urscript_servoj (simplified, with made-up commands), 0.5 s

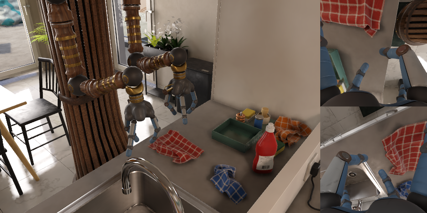R joints -2 1 5 115 -1 -106 -20, 569 -269 996, 16 -3 -99, 95 29 15, 50, tips 0 -35 179, 146 0 157, 0 35 179, -143 0 160. L joints -55 13 34 104 -9 -110 57, 578 16 1004, 9 -1 -100, -77 -64 -6, 50, tips 0 35 179, 146 0 157, 0 -35 179, -146 0 158. Torso joints 602. Base. Camera 1223 -991 1686, -54 69 -48, 80 60 -3
right: servoj([-0.0429, 0.0203, 0.0860, 2.0018, -0.0249, -1.8544, -0.3445])
right: rq_move(189)
right: set_thumb([0.000, -0.035, 0.179])
right: set_index([0.146, 0.000, 0.157])
right: set_middle([0.000, 0.035, 0.179])
right: set_ring([-0.143, 0.000, 0.160])
left: servoj([-0.9543, 0.2332, 0.6001, 1.8086, -0.1648, -1.9123, 0.9892])
left: rq_move(190)
left: set_thumb([0.000, 0.035, 0.179])
left: set_index([0.146, 0.000, 0.157])
left: set_middle([0.000, -0.035, 0.179])
left: set_ring([-0.146, 0.000, 0.158])
set_torso([0.602])
set_base([0.000, 0.000, 0.0000])

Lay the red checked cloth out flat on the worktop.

right: servoj([-0.0877, 0.1001, 0.0640, 1.8750, -0.0272, -1.9185, 0.0367])
right: set_ring([-0.147, 0.000, 0.157])
left: set_thumb([0.000, 0.035, 0.178])
left: set_middle([0.000, -0.034, 0.179])
set_base([0.000, 0.000, 0.0002])
